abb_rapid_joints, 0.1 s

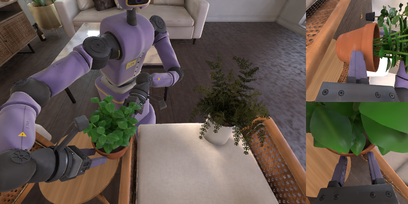R joints 77 84 -48 70 -56 102 69, 375 -375 658, 5 63 -77, 98 12 17, 37. L joints 69 -4 -77 108 13 -55 112, 353 -243 645, 39 -85 -36, -9 -42 90, 0. Torso joints 15. Camera 589 -391 1048, -44 52 -73, 75 66 2
T_ROB_R: MoveAbsJ [77.2,84.3,-47.8,69.6,-56.5,101.6,69.4], vmax, fine, tool0;
T_ROB_R: g_MoveTo 36.9;
T_ROB_L: MoveAbsJ [69.0,-4.2,-76.5,108.2,12.7,-55.4,111.6], vmax, fine, tool0;
T_ROB_L: g_MoveTo 0.0;
Set_torso [14.9];

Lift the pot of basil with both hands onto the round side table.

T_ROB_R: MoveAbsJ [70.8,87.9,-51.0,67.1,-51.2,101.9,60.6], vmax, fine, tool0;
T_ROB_R: g_MoveTo 36.0;
T_ROB_L: MoveAbsJ [63.4,-10.4,-80.4,106.5,5.4,-60.9,114.4], vmax, fine, tool0;
T_ROB_L: g_MoveTo 0.2;
